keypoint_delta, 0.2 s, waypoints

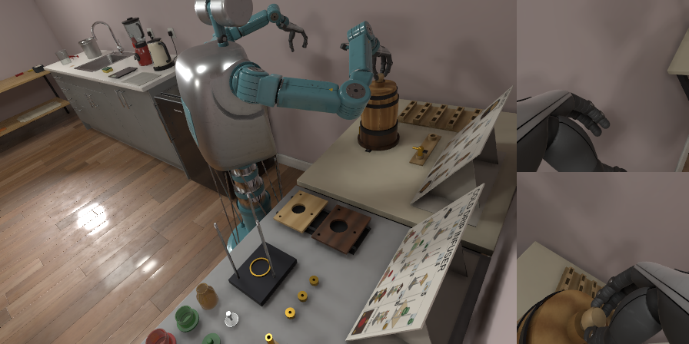R 380 512 1171, 7 100 2, 85 -7 51, 21, tips 14 28 124, 25 64 125, 7 64 125. L 116 495 1696, 0 100 1, -90 0 -43, 56, tips 15 -11 125, 24 -82 126, 6 -82 126. Base. Camera 1575, -13 60 79, 98 21 0

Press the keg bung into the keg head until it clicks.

R501506500512499507487501491t505536484i497483494m499483493 L501500500495500498503500502t500500500i500500500m500500500 B500500500
